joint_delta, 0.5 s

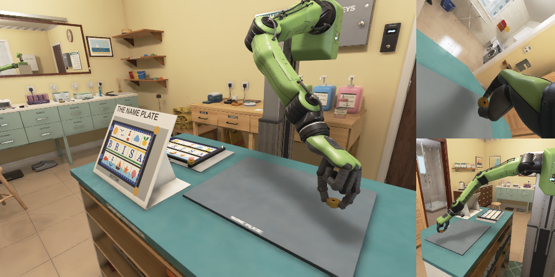R joints -40 74 72 -9 76, 321 -687 83, 4 -31 -95, 94 -31 14, 11, tips 15 29 124, 16 65 125, 7 44 63, -11 42 56. Torso joints 873. Base. Camera 392 -1165 367, -63 71 -32, 75 66 -3

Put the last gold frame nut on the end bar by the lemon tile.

R541426793135513489t501510497i501489497m500500500r500500500 B500500500
